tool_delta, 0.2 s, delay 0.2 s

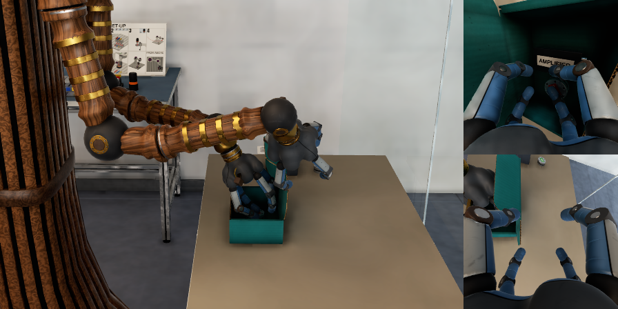R 184 632 1531, 28 67 69, 78 25 -57, 111, tips 0 -66 179, 64 0 179, 0 65 179, -65 0 179. L 94 848 1701, 48 88 -5, -65 31 -69, 51, tips 0 36 179, 34 0 179, 0 -35 179, -34 0 179. Base. Camera 1702, 0 37 93, 100 0 0

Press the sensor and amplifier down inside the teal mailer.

R483541503490488478483t500509499i488500498m500488498r512500498 L496502505500500500505t500505502i500500500m500500500r487502504 B500500500
